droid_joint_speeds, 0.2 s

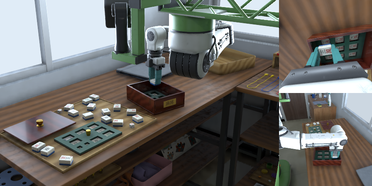R joints 82 91 -98 80 -87 82 103, 745 -349 86, 0 0 -100, -96 27 0, 39. Torso joints 310. Base. Camera -253 926 675, 60 -70 -38, -76 -65 -1

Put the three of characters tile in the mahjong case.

[-0.03, -0.19, -0.14, -0.08, -0.15, -0.17, -0.02, 0.70, 0.000, 0.000, 0.000, 0.00]
